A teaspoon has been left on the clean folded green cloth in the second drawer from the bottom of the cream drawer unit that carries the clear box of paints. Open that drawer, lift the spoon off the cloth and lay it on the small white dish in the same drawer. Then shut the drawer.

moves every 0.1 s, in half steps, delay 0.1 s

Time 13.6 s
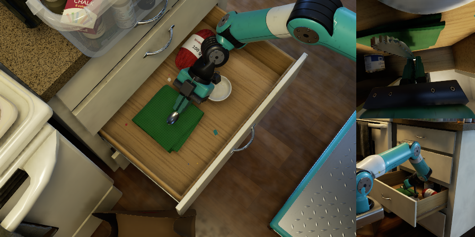C572 R496773351451565442577500436005e567685372

R581492551500502500500
R575496549500502500500
R569502543499502501500
R548512531
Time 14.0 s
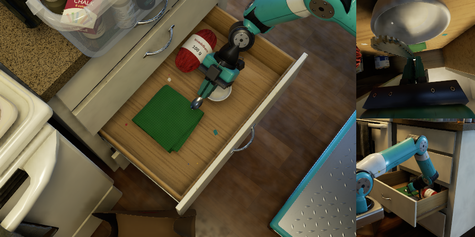C572 R513772361450564442576500435005e575678381

R522522515
R506520503
hold
hold
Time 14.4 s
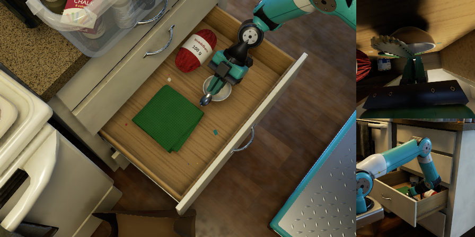C572 R516775363450564442576500435005e576681383

R500500500
R500502500
R500506500
R500508500
R500508500
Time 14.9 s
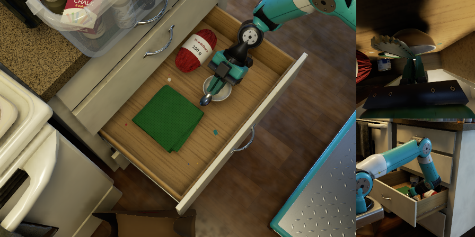C572 R516777363450564442576500435005e576682383

R500506500
R500506500
R500508500
R500508500
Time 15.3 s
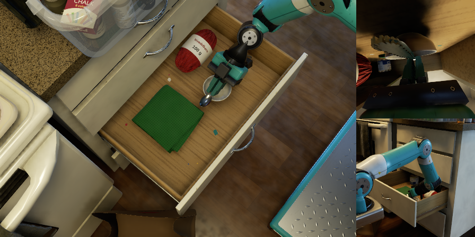C572 R515778363450564442576500435005e576683384

R500500500
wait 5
R500500500500500500516
hold
hold
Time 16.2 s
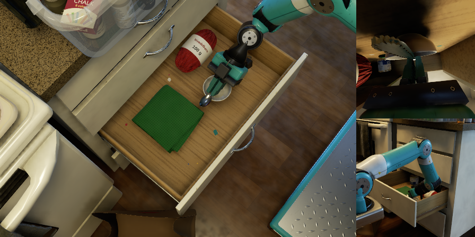C572 R515778363450564442576500435021e576683384

hold
R501494499
R503470497501500501500
R505442491504496507500
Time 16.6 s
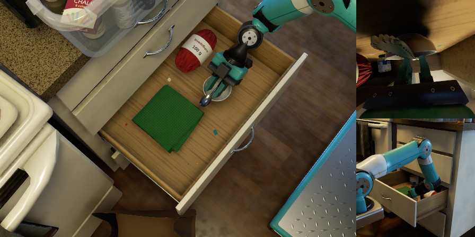C572 R516777363450564442576500435021e576680383

R516416474516488521500
R531406452532478533500
R543408431548468540500
R550424418558462541500
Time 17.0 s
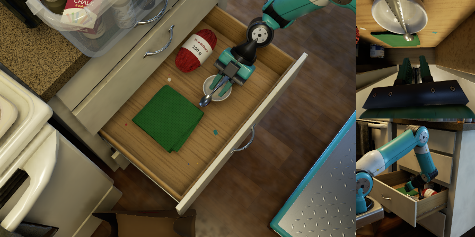C572 R522756353444565449581531451021e581658374

R553442412566456538500
R554458411575452532500
R551476419576450525500
R549486428576446522500
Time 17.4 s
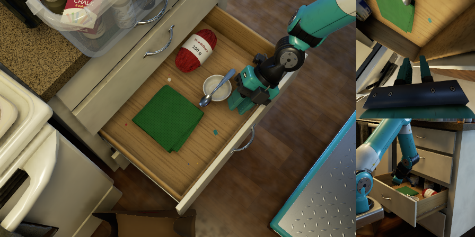C572 R531747336442573464579561497021e588639352

R544498442575444516500
R540508455574446512500
R534518464575442508500
R526528475574444503500
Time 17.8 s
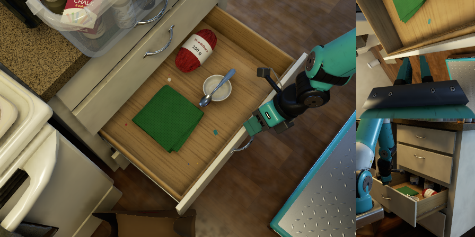C572 R541748325444581484559552561021e592633333

R521536484574444501500
R520540491573444495500
R514544497576446492500
R509548503578446491500
